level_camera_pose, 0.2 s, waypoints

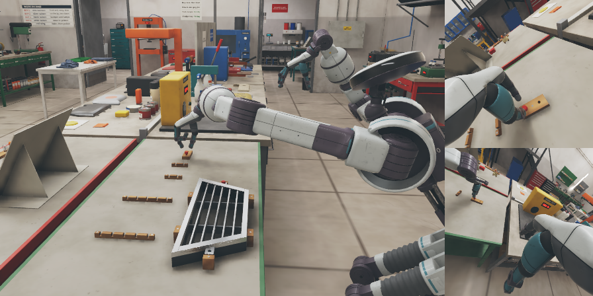R 362 294 1923, 0 100 0, -91 0 42, 119, tips 21 -14 152, 30 130 154, 6 130 155. L -167 542 1717, 1 100 0, 100 -1 -8, 10, tips 21 -37 154, 24 -80 155, 9 -54 93. Base. Camera 1489, 0 31 95, 100 0 0
R590573731500600500409500542119t500500500i500500500m500500500 L458635679501600500600499492010t500500500i500500500m500500500 B500500500

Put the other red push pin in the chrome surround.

R591573731 L458637679501600500600499492010i499500500m500500499
